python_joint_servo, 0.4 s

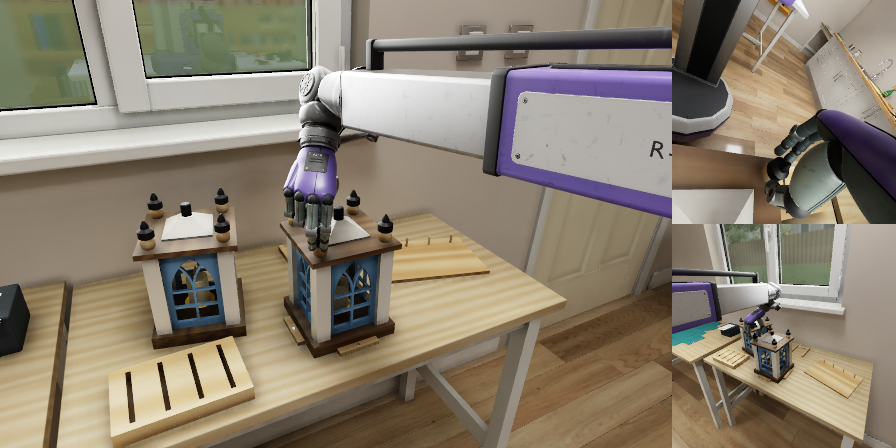R joints -11 85 234 26 -112 -139, 651 180 229, 3 6 -100, -89 45 0, 30, tips 15 25 122, 24 70 123, 6 70 123, -9 31 79, -18 32 70. Torso joints 708. Base. Camera 84 392 550, 82 -35 -44, -39 -92 1
arm.servo_j([-0.184, 1.491, 0.234, 0.455, -1.961, -2.434])
arm.gripper.move(0.030)
arm.move_thumb(0.015, 0.025, 0.122)
arm.move_index(0.024, 0.070, 0.123)
arm.move_middle(0.006, 0.070, 0.123)
arm.move_ring(-0.009, 0.031, 0.079)
arm.move_little(-0.018, 0.032, 0.070)
torso.move(0.708)
base.move(0.000, 0.000, 0.000)

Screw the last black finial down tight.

arm.servo_j([-0.184, 1.491, 0.235, 0.456, -1.964, -2.428])
arm.gripper.move(0.022)
arm.move_thumb(0.015, 0.030, 0.122)
arm.move_index(0.024, 0.068, 0.123)
arm.move_middle(0.006, 0.065, 0.123)
arm.move_ring(-0.009, 0.031, 0.078)
arm.move_little(-0.018, 0.033, 0.070)
